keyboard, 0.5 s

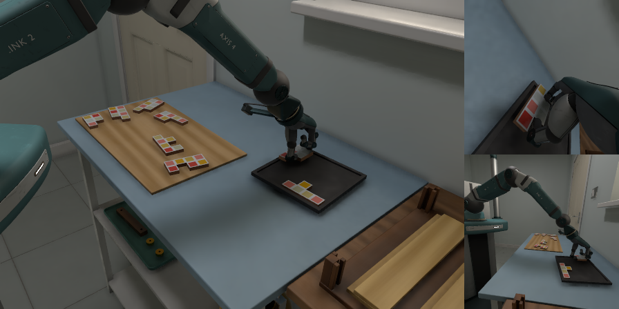R 185 492 808, 13 98 -13, 72 0 70, 27, tips 16 19 107, 16 78 109, 7 45 63. Base. Camera 518, 1 52 86, 100 -2 0

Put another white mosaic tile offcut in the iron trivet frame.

> a2 f9 q1 x15
